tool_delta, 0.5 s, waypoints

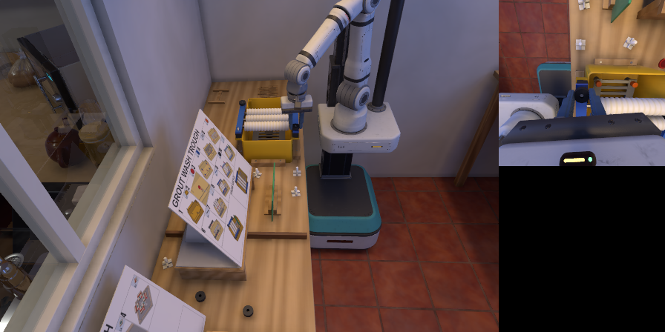R 118 797 1094, -1 100 0, -100 -1 -3, 27. Base. Camera 964, -5 67 74, 100 8 0

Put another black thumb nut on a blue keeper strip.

R500500500500500503515 B500500500
